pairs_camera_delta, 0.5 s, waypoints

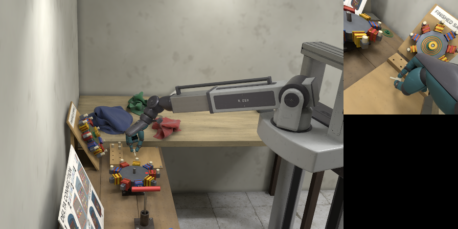R -171 160 1946, -2 96 27, -92 9 -38, 0, tips 16 39 122, 16 61 122, 6 34 78, -8 29 71, -17 31 63. Base. Camera 986, 7 -91 -40

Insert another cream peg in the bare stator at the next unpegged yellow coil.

position x=-30 y=-4 z=-20 rotation rx=+27.5 ry=-18.4 rz=+10.3 grip=+1 thumb thumb_x=+1 thumb_y=+5 thumb_z=-1 index index_x=+0 index_y=-3 index_z=+0 middle middle_x=+0 middle_y=+0 middle_z=+0 ring ring_x=+0 ring_y=+0 ring_z=-1 little little_x=+0 little_y=+1 little_z=+1 | base forward=+0 left=+0 turn_left=+0.0
